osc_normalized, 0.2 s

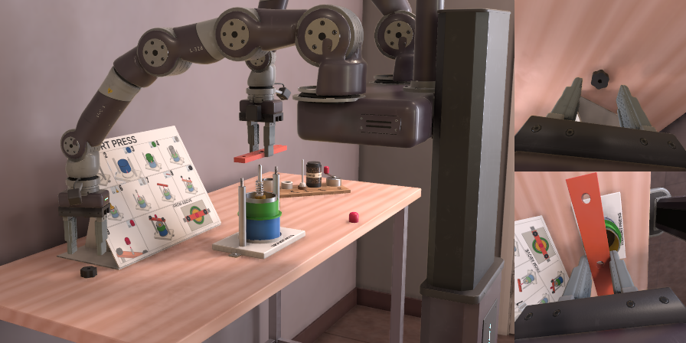R 370 -104 228, 0 -1 -100, -100 1 0, 30. L 571 291 63, 0 0 -100, 92 38 0, 54. Base. Camera -441 1308 506, 49 -85 -20, -86 -50 0

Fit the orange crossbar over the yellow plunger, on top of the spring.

[-0.004, 0.072, -0.012, 0.000, 0.000, 0.000, 0.57, 0.000, 0.000, 0.000, 0.000, 0.000, 0.000, -0.15, 0.000, 0.000, 0.000]
